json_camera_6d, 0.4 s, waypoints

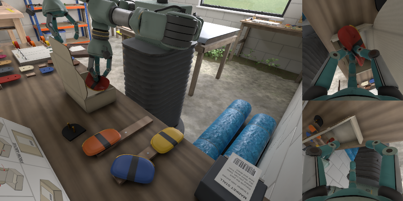R -379 -275 695, 19 92 33, 18 -37 91, 73, tips 0 -44 147, 39 22 147, -39 23 147. L -214 -96 646, -19 87 45, -50 31 -81, 2, tips 0 12 148, 4 -5 147, -7 -5 148. Base. Camera 1242, 6 -80 -59
{"right": {"position": [-0.379, -0.275, 0.695], "rotation": [-0.965, 0.119, 0.233, 0.175, -0.368, 0.913], "gripper": 0.073, "thumb": [0.000, -0.044, 0.147], "index": [0.039, 0.022, 0.147], "middle": [-0.039, 0.023, 0.147]}, "left": {"position": [-0.214, -0.096, 0.646], "rotation": [0.847, 0.380, -0.373, -0.496, 0.311, -0.810], "gripper": 0.002, "thumb": [0.000, 0.012, 0.148], "index": [0.004, -0.005, 0.147], "middle": [-0.007, -0.005, 0.148]}, "base": [0.000, 0.000, 0.000]}

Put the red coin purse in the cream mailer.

{"right": {"position": [-0.380, -0.275, 0.695], "rotation": [-0.965, 0.120, 0.233, 0.175, -0.367, 0.914], "gripper": 0.073, "thumb": [0.000, -0.044, 0.146], "index": [0.038, 0.023, 0.146], "middle": [-0.039, 0.022, 0.147]}, "left": {"position": [-0.273, -0.089, 0.701], "rotation": [0.724, 0.449, -0.525, -0.648, 0.179, -0.740], "gripper": 0.000, "thumb": [0.000, -0.001, 0.142], "index": [-0.008, 0.004, 0.139], "middle": [0.006, 0.004, 0.139]}, "base": [0.000, 0.000, 0.000]}
